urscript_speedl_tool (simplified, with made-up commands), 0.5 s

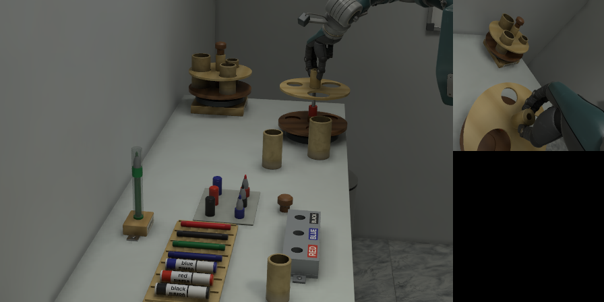R 254 541 1991, 1 100 1, -33 0 94, 20, tips 15 27 124, 23 64 125, 5 61 125, -10 43 56, -22 42 51. Base. Camera 723, 1 36 93, 100 -2 0

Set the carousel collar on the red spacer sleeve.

speedl(in_tool([0.002, 0.000, 0.081, 0.03, -0.01, -0.04]), a=5)
rq_move(241)
set_thumb([0.000, 0.000, 0.000])
set_index([0.000, 0.000, 0.000])
set_middle([0.000, 0.000, 0.000])
set_ring([0.000, 0.000, 0.000])
set_little([0.000, 0.000, 0.000])
set_base([0.000, 0.000, 0.000])
